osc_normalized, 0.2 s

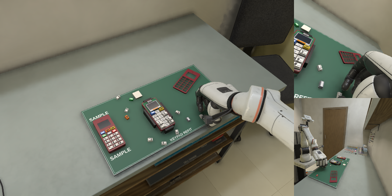R 557 -174 19, 7 -2 -100, 96 -28 8, 4, tips 24 48 155, 25 85 157, 9 61 105, -14 57 94, -30 55 85. Base. Camera 262 267 688, 53 -35 -77, -50 -86 5

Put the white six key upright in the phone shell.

[-0.006, -0.001, -0.032, 0.000, 0.000, 0.000, 0.94, 0.000, 0.000, 0.000, 0.000, 0.000, 0.000, 0.000, 0.000, 0.000, 0.000, 0.000, 0.000, 0.000, 0.000, 0.000, 0.000, 0.000, 0.000]
